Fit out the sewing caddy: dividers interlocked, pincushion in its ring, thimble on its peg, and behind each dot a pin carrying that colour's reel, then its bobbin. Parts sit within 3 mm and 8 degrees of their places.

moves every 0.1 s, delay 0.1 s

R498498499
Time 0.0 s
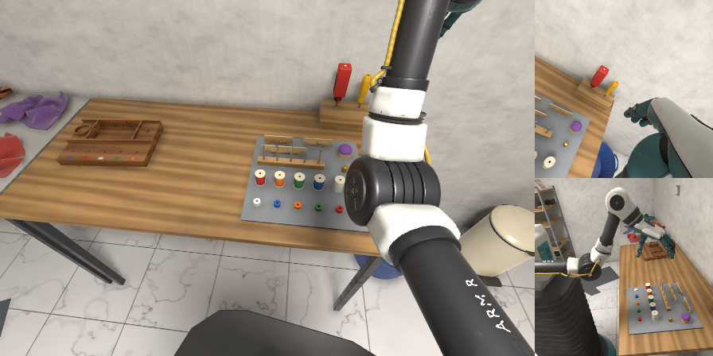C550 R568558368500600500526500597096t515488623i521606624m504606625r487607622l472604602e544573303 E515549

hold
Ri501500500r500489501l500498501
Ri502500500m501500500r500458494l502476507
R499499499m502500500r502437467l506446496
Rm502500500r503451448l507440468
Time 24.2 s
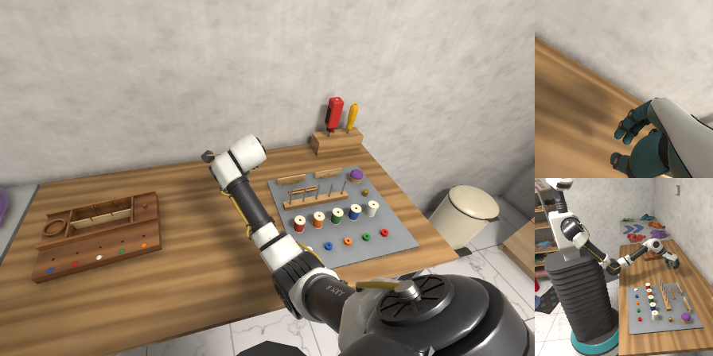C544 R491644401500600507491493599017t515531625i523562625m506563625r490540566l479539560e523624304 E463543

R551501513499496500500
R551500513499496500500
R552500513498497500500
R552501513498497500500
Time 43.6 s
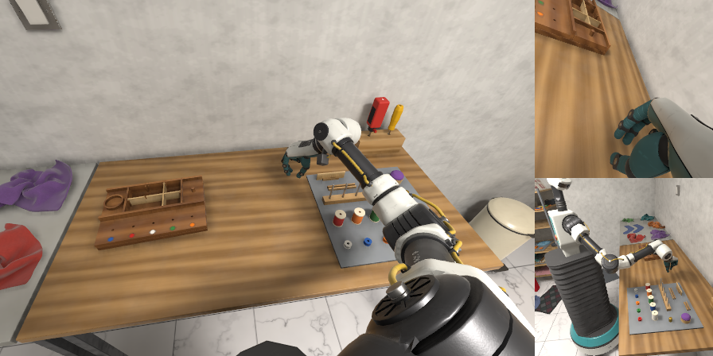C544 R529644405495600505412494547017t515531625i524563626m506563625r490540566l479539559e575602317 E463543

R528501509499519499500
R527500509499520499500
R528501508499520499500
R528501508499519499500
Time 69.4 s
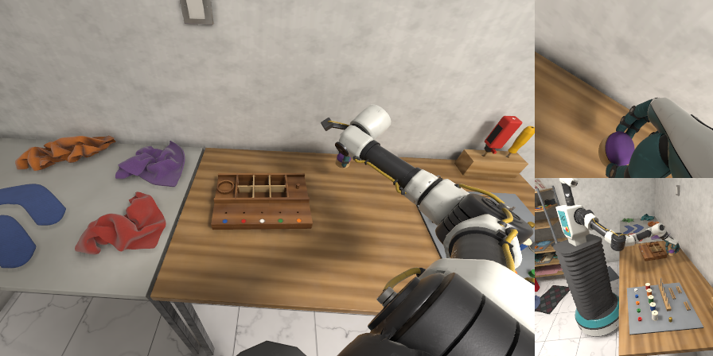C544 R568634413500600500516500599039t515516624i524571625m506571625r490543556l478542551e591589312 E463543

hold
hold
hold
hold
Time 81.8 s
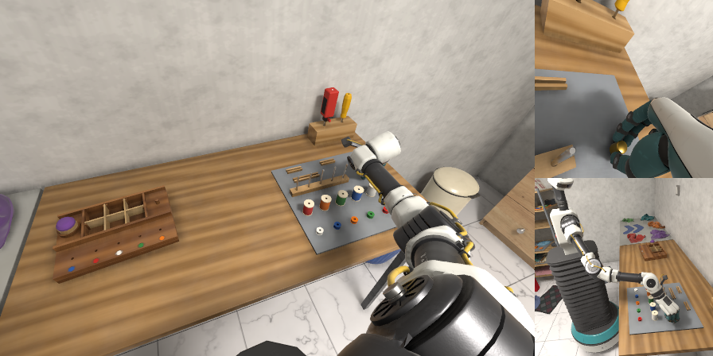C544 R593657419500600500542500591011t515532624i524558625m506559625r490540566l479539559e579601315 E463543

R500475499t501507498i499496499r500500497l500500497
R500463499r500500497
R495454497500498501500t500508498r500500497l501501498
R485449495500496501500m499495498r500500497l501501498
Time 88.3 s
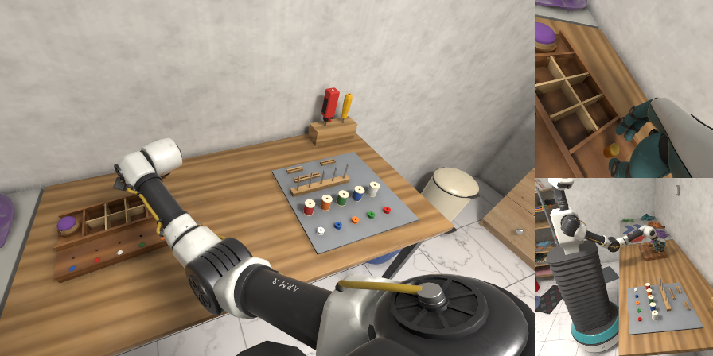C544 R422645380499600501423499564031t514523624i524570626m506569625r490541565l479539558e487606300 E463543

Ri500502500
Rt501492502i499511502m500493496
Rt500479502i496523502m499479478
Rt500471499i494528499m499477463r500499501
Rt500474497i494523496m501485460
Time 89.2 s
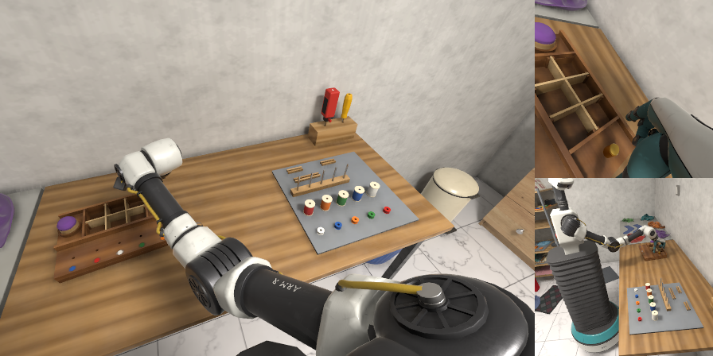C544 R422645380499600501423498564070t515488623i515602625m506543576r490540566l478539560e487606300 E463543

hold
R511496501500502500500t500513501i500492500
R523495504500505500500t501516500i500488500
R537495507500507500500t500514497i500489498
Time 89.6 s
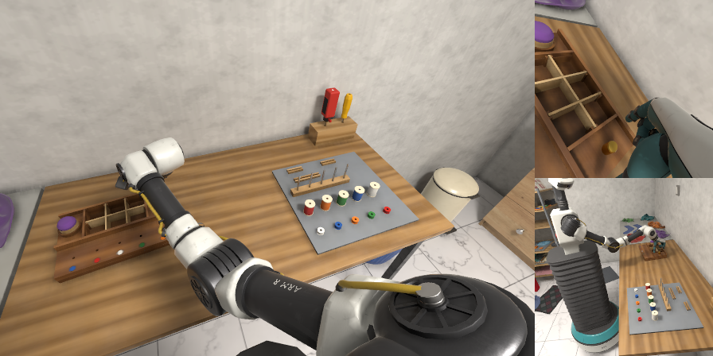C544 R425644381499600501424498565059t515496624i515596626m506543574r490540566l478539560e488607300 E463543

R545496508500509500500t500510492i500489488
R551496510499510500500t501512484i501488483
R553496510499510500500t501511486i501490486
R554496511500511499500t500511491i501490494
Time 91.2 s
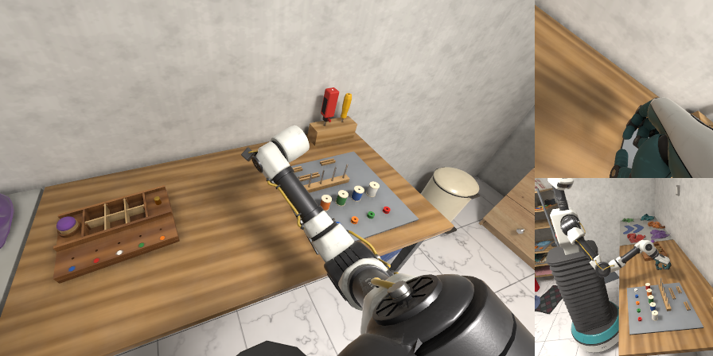C544 R510642400500600500473499596006t517531606i518561608m507543574r490540566l479539560e549621308 E463543

R554496511500511500500t500501500
R554496511500511500500
R555497511500511499500
R554497511500511499500
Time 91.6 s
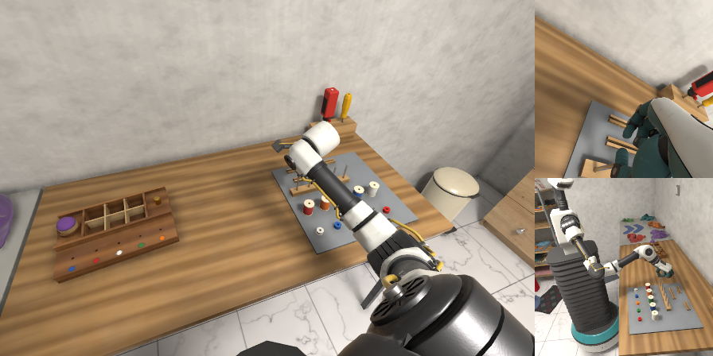C544 R533641405499600500489500599006t517532606i518562608m506543574r490540566l479539560e569613310 E463543

R554496511500511500500
R554496511500511500500
R554497511500510500500
R549498510500509500500
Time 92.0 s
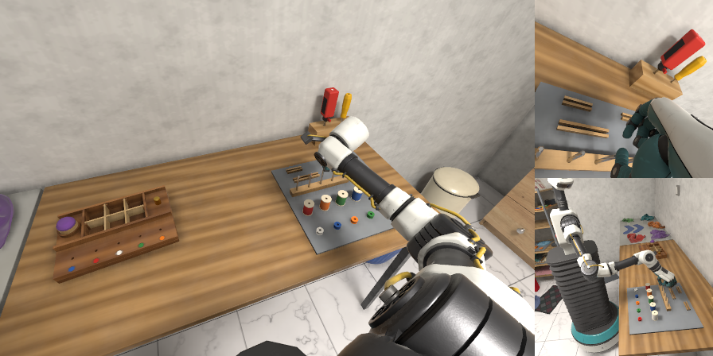C544 R555641410500600500504500600006t517532606i518562608m506543574r490540566l479539560e584601311 E463543

R543498508500509500500
R533499506500507500500
R523500504500505499500
R512500501
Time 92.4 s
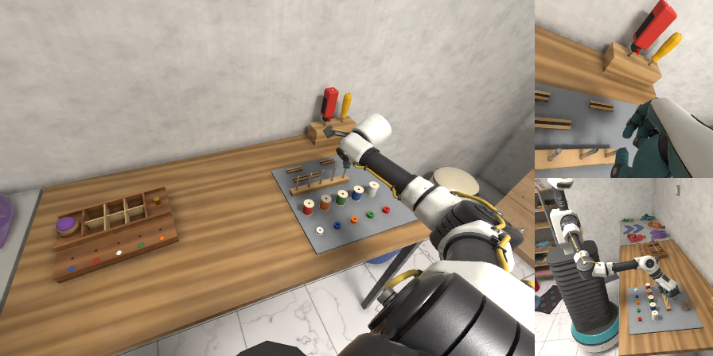C544 R571641414499600500515501599006t517532606i518562608m506543574r490540566l479539560e591592311 E463543

hold
hold
hold
R499505498
R499512498
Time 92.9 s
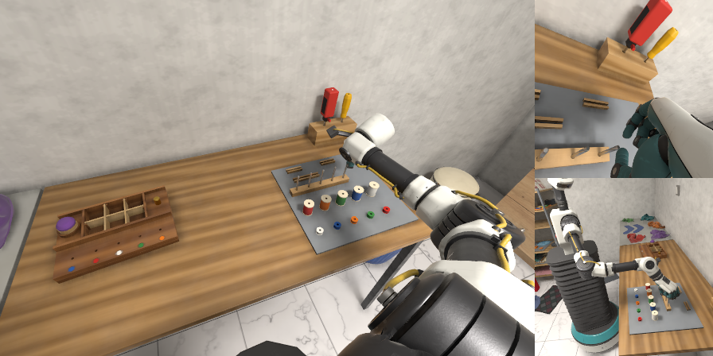C544 R573641414500600500516500599006t517532606i518562608m506543574r490540566l479539560e591592311 E463543

R498515498
R499514499
R499510499
R500506499
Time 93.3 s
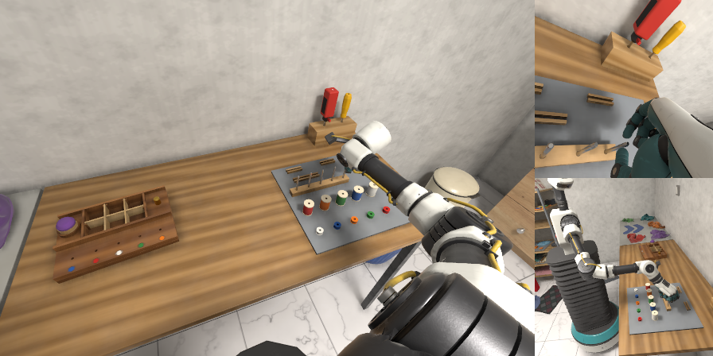C544 R573647414500600499516501599006t517532606i518562608m506543574r490540566l479539560e588596311 E463543

hold
hold
hold
Rt500505500i500495500
hold
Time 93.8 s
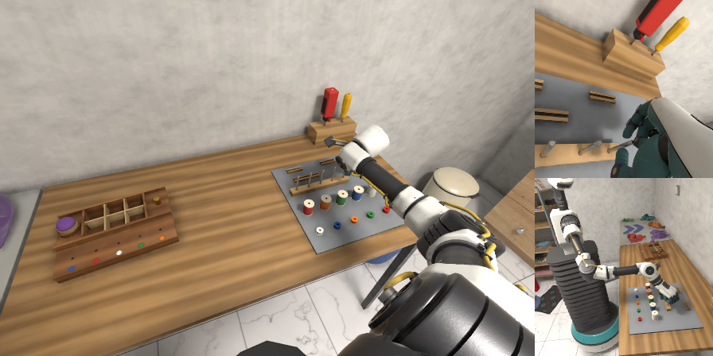C544 R573649414500600500516500599006t517532606i518562608m506543574r490540566l479539560e587598310 E463543

Ri500494499
Ri501494499
Ri501495500
Rt500497500i500500499
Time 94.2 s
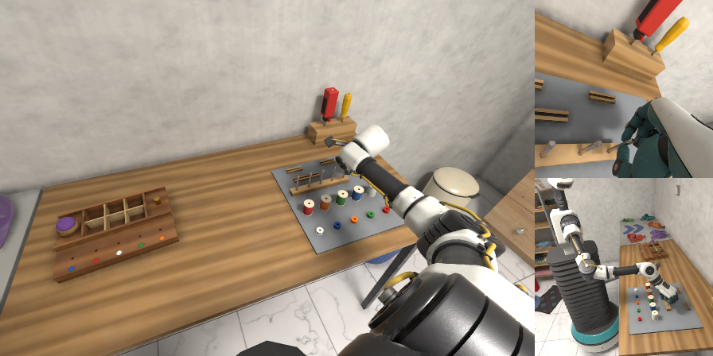C544 R573649414500600500516500599000t517537606i519556608m506543574r490540566l479539560e587598310 E463543

Rt500500498i500499498m500500499r500500499l500500499
Rt501502498i500498498m500500497r500500497l500500497
Rt501504499i501496499l501500497
Rm500500497r500500497
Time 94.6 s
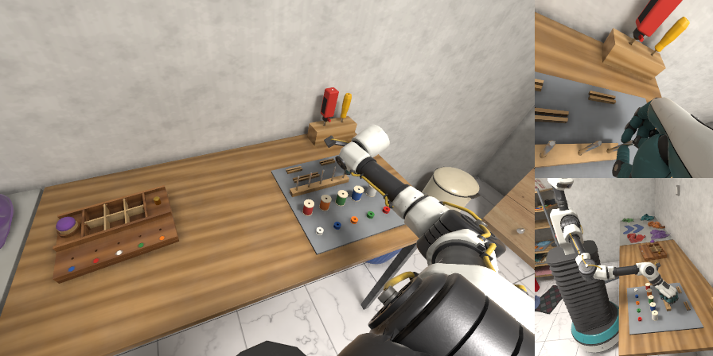C544 R573649414500600500516500599000t517536605i519554607m506543573r490540564l478539558e587598310 E463543

R499498498t500503499m500500497r500500497l501501498
Rm500500497l500500498
Ri500496498m500500497r500500497l500500498
R500498499m500500497l500500498
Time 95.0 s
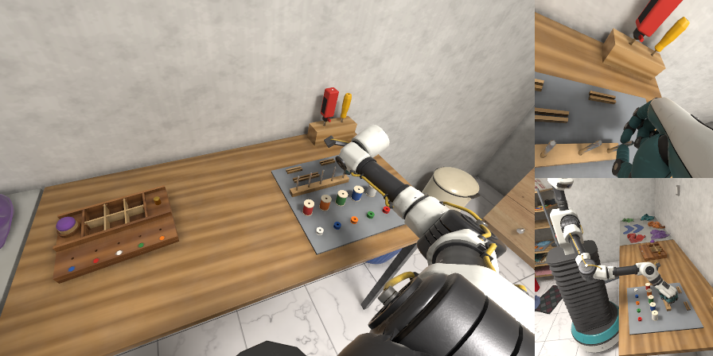C544 R573649414500600500516500599000t518536606i519554607m506543569r490540561l479540555e587598310 E463543

R499492499
R499484499t500502499i500498499m500501498r500501499l500501499
R499473498m500501500r500502500l500501500
R500465498m500500502
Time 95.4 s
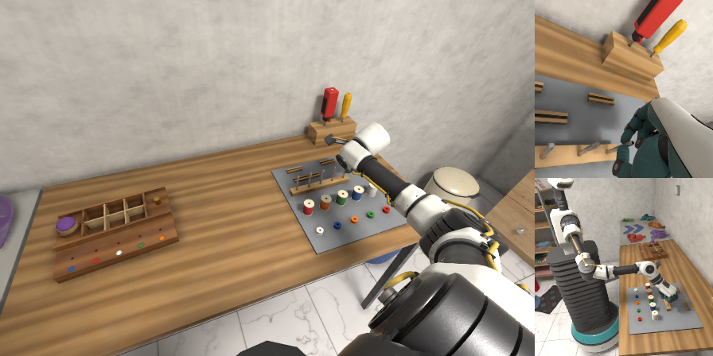C544 R573647414500600500516500599000t518536606i519553607m507544565r490540559l479540553e588596310 E463543

R500458499r500501501l500500501
R500457499
R500462498
R500471498
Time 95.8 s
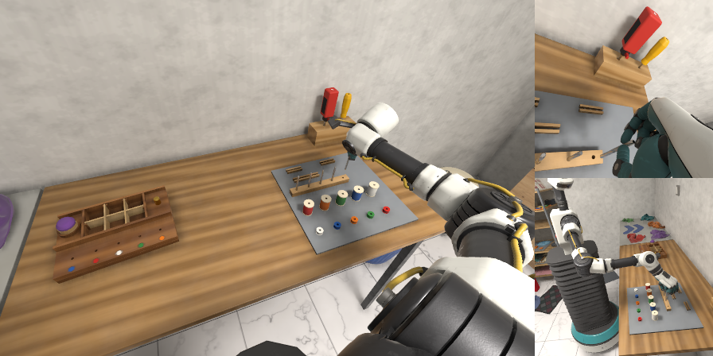C544 R573632414500600500516500599000t517536606i519553607m507544567r490542559l478541554e595583312 E463543

R499484498
hold
hold
hold
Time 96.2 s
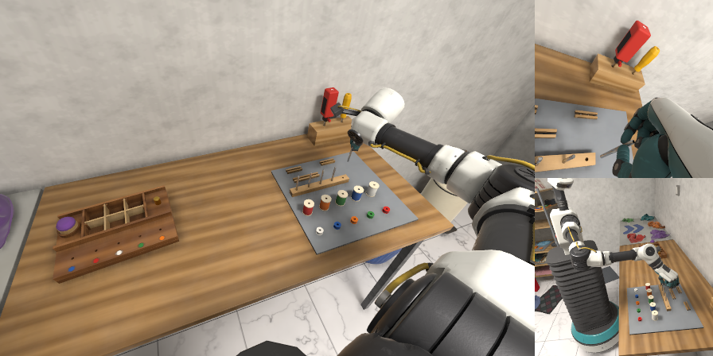C544 R573625414500600500516500599000t517536606i519553607m507544567r490542560l478541554e598573313 E463543

B499501500
R500497498t500502500 B495507505
Ri500497499 B487518514
R499495495501500500500 B479529523
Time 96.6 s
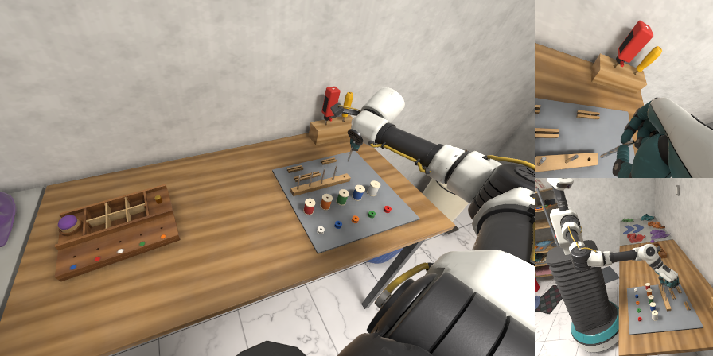C544 R573625414500600499517501599000t517536606i519553608m507544567r490542560l478541554e598573312 E463543

R498493492 B474534526
Rt501503499i501496498 B475533525
B482525519
Rt500503499m500500499 B491512510
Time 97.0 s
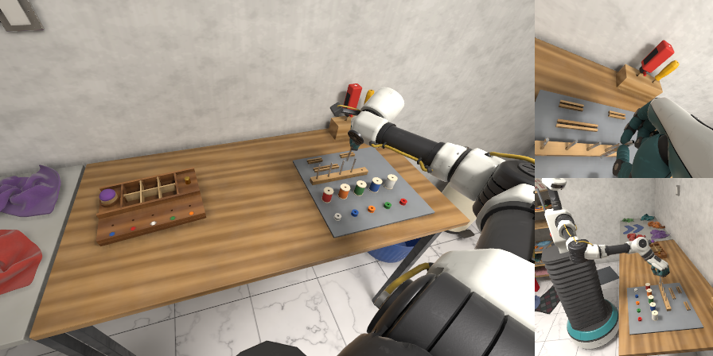C544 R573623415500600501516499599000t517536606i519553608m507544567r490542560l478541554e601571316 E463543

hold
Rr499500499
Rl501500499
hold
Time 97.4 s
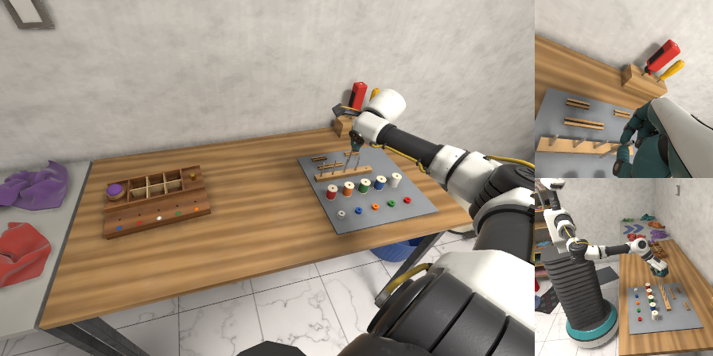C544 R574626414499600499517501599000t517536606i519553608m507544566r490542559l478541554e598573312 E463543

hold
Rt501504498m500501499
hold
Rr500500499
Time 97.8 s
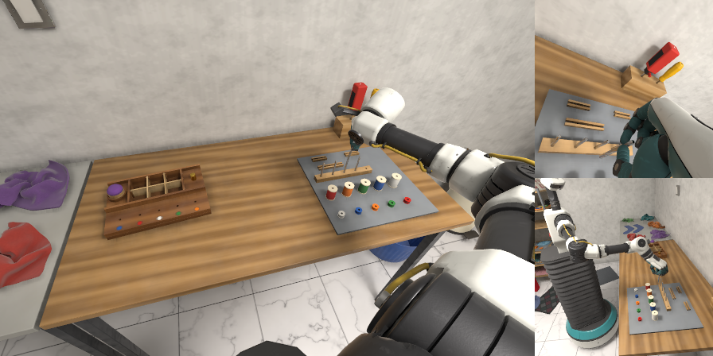C544 R573624415500600500516500599000t517536606i519553608m507544566r490542559l479540553e599572314 E463543

hold
hold
R492497496500498500500
R484498494500497500500
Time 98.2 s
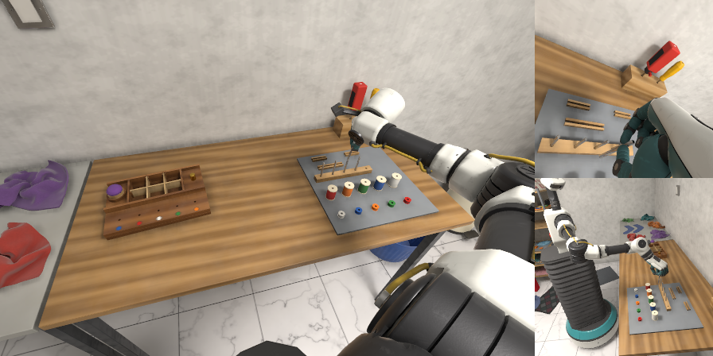C544 R573625414500600500516500599000t517536606i519553608m507545565r490542558l479540553e598572313 E463543

R473500491501494500500
R464502489501492500500
R454503487501490500500
R448505486500489500500
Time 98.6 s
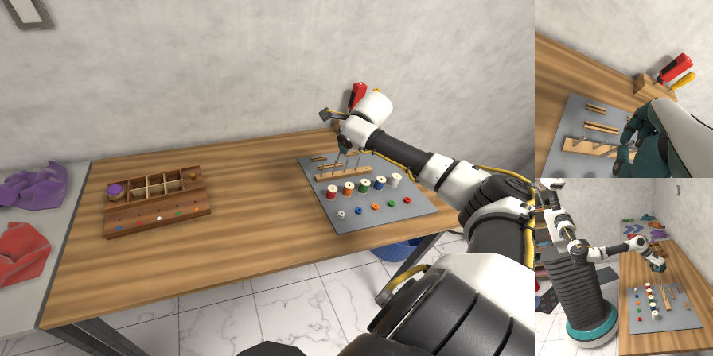C544 R561625411500600501507499600000t517536606i519553608m507545565r490542558l479540553e597578313 E463543

R445506486500488500500
R445506486501488500500
R445506486501488500500
R446506486500488500500
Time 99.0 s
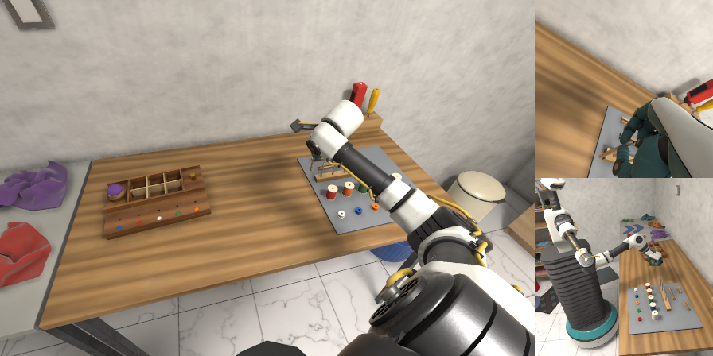C544 R539628406500600502490498600000t517536606i519553608m507545565r490542558l479540553e584598313 E463543

R446506486500488500500
R445506485501488500500
R445506485501488500500
R446506486501488500500
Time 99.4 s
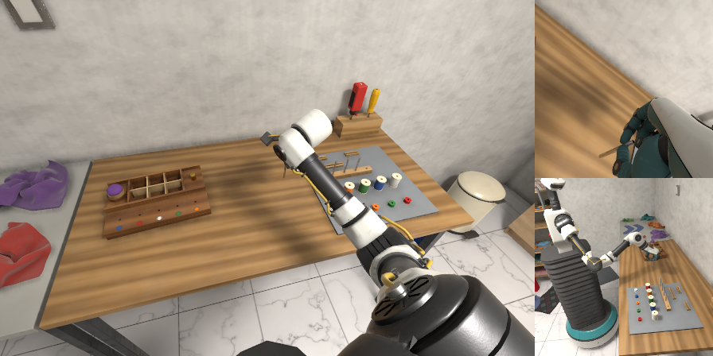C544 R517631400499600502474498596000t517536606i519553608m507545565r490542558l479540553e564614312 E463543

R446506486500488500500
R446506486501488501500
R446506485501488501500
R446506485501488500500
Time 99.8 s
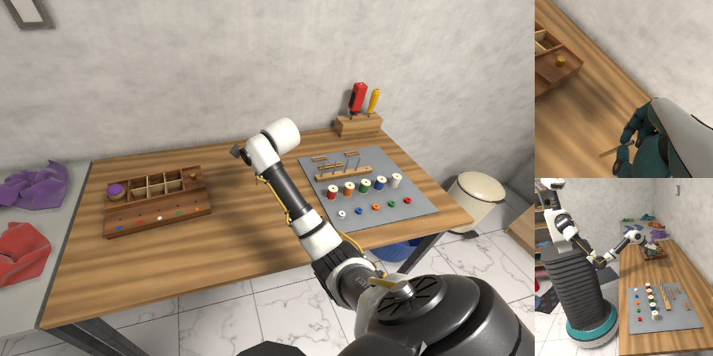C544 R495635395498600503458497591000t517536606i519553608m507545565r490542558l479540553e543622309 E463543

R446506485501488500500
R446506486501489501500
R446506486500488501500
R448506486500488500500
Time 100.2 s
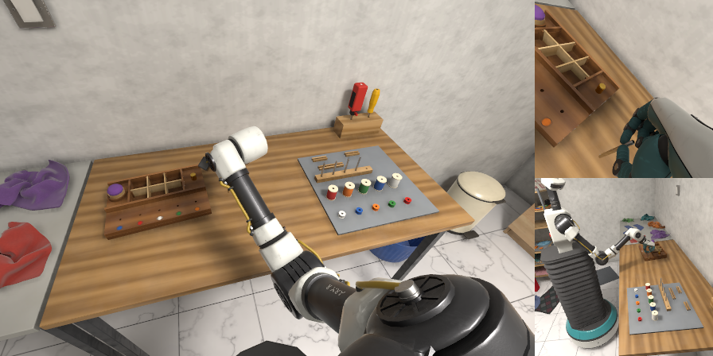C544 R473638389497600503443496582000t517536606i519553608m507545565r490542558l479540553e523624304 E463543

R451506487501489500500
R457506488501491501500
R467505490501493501500
R477503493501495501500
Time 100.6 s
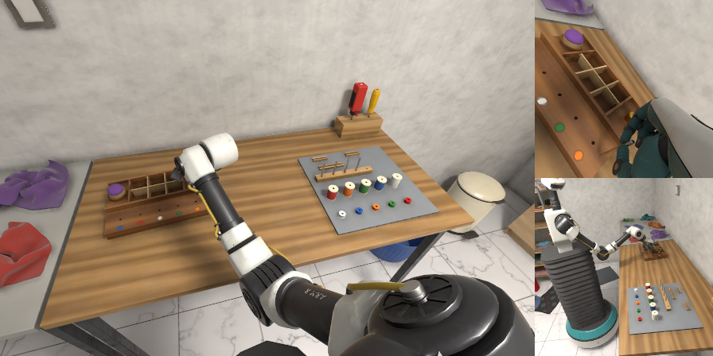C544 R454641385497600503432496573000t517536606i519553608m507545565r490542558l479540553e508621300 E463543

R488501496
R496499498500499500500
hold
hold
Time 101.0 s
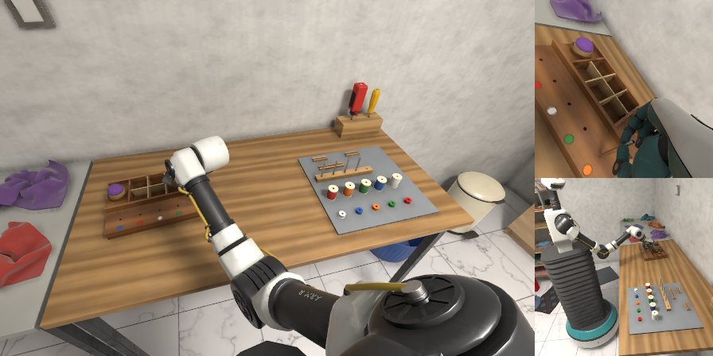C544 R450642384496600503429495570000t517536606i519553608m507545565r490542558l479540553e504620299 E463543

hold
R500499499501500500500
R500499499503500500500
R499499499505500500500
R499499500506500500500
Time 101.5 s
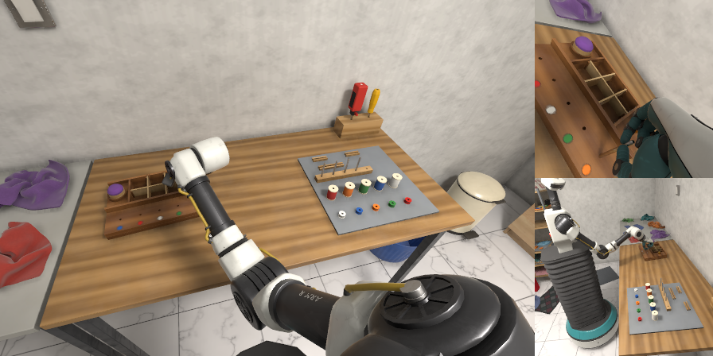C544 R450642384497600506429493570000t517536606i519553608m507545565r490542558l479540553e504620299 E463543

R499500500505500499500
hold
R499499499502500500500
R500499499
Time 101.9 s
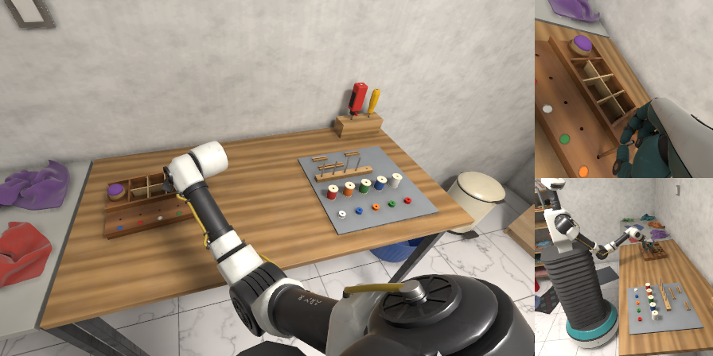C544 R450643385497599511429490570000t517536606i519553608m507545565r490542558l479540553e504621297 E463543

hold
hold
R500498497
hold
R500499498
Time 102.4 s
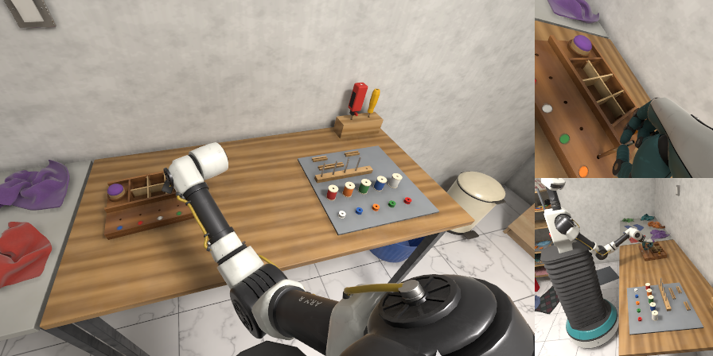C544 R450643384497599512429489570000t517536606i519553608m507545565r490542558l479540553e504622296 E463543

R500501499
R500502500
R500502500
R500501500
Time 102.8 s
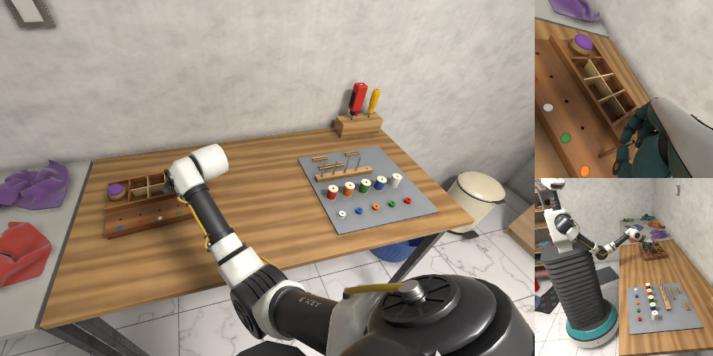C544 R450644384497599512429489570000t517536606i519553608m507545565r490542558l479540553e504622296 E463543

R499501499
hold
R500499498
hold
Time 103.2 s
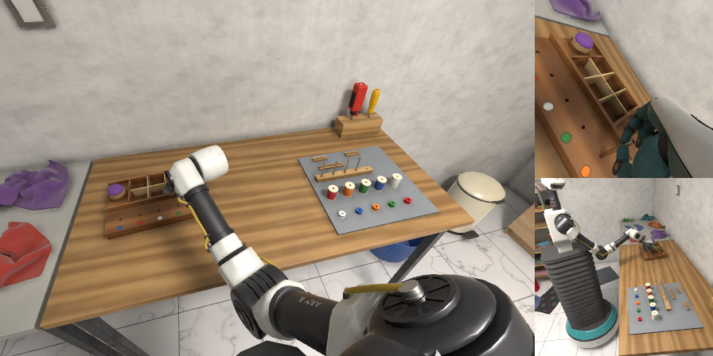C544 R450645385497599512429489570000t517536606i519553608m507545565r490542558l479540553e505622296 E463543

hold
Rt501503499i501495497l500501499
R499500499
R499503499
R499504499
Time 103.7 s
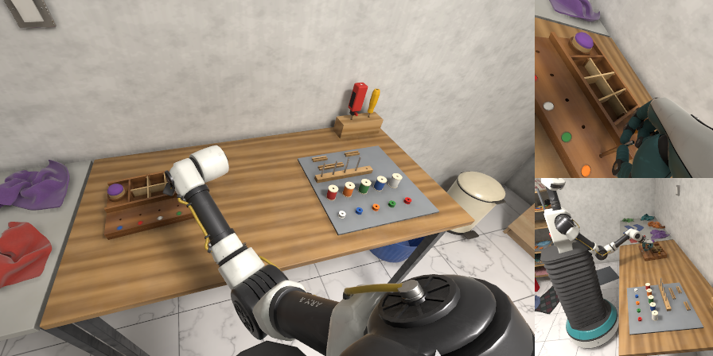C544 R450645385497599512429489570000t518536606i520552608m507545565r490542558l478541552e505622296 E463543

R500504498
R500503498
hold
hold
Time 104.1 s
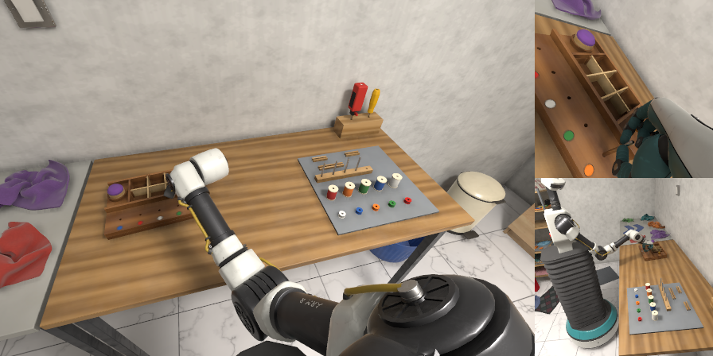C544 R450647385497599512429489570000t518536607i520552608m507545565r490542558l478541552e505622295 E463543

hold
R500499499t500502500i500498499
R500498499t500501500i500500501
R500497499t500498500i500502500
R500495499t500495501i500504500
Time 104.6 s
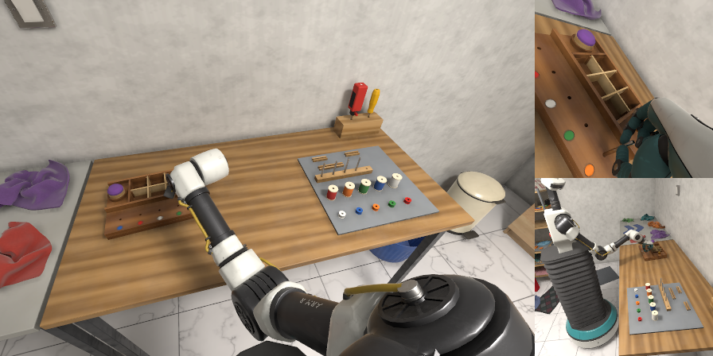C544 R450647385497599512429489570000t518536607i520553608m507545565r490542558l478541552e505622295 E463543

R500486499t500493501i499509499m500499502r500500502l500500502
R501476499t500497500m500499505r500499504l500499504
R504463500500501500500t500501499i499505500m500500506
R511457502500502500500t500502499m500500505r500500504l501498503
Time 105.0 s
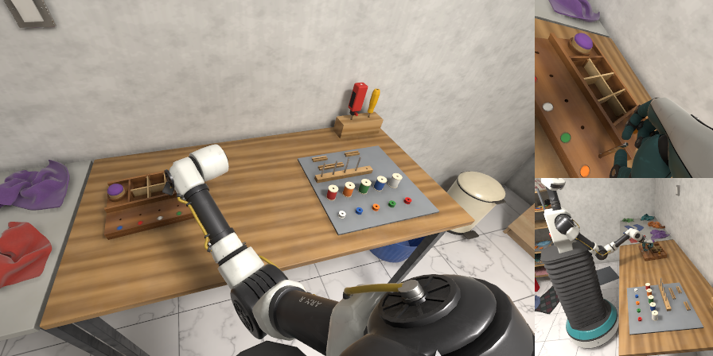C544 R450643385497599512429489570007t518530607i519561607m507544568r490541560l478541554e504622296 E463543

R527464507500505499500i499500500m500500504l501499503
R543480511499507499500r500500502l501499503
R552493514498508500500r500500502l500500502
R555499515498509500500
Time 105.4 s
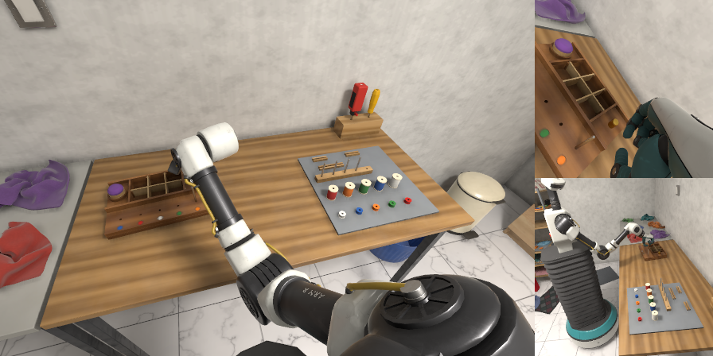C544 R460630388498599512434490574006t518532606i518562608m507544574r490541564l479539558e509621302 E463543

R555502514498509500500r500499501
R554503514499509500500r500499501
R554503514499509500500
R554503514498509500500
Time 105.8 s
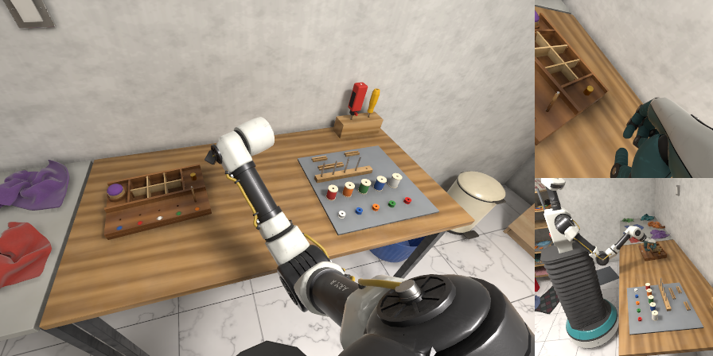C544 R482631394499600510443491582006t518532606i518562608m507544574r490540566l478539559e528622307 E463543

R554502514498509500500
R554502515499509499500
R554502515499509499500
R554503514499509500500
